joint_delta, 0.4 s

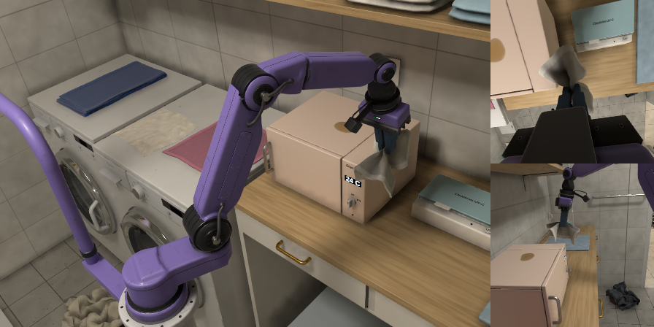R joints 22 -2 23 83 5 62 -22, 554 -183 1120, 23 1 -97, 1 -100 0, 9. Camera -249 -647 1759, 52 62 -59, 70 -70 -12

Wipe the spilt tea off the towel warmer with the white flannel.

R445477497578522314557497
